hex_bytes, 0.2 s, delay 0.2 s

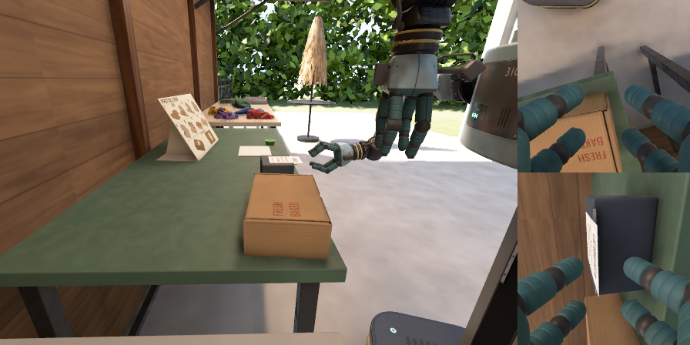R 202 264 850, -98 18 -4, 18 98 1, 28, tips 19 -22 131, 19 22 131, -19 22 131, -19 -22 131. L 225 97 397, 0 100 -1, -27 -1 -96, 28, tips 19 22 131, 19 -22 131, -19 -22 131, -19 22 131. Base. Camera 1122, 0 35 94, 100 -1 0

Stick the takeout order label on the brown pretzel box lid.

7F47DC905800800800BFF800800800800800800800800800800800800800800800800800800BFB800800800800800800800800800800800800800800800
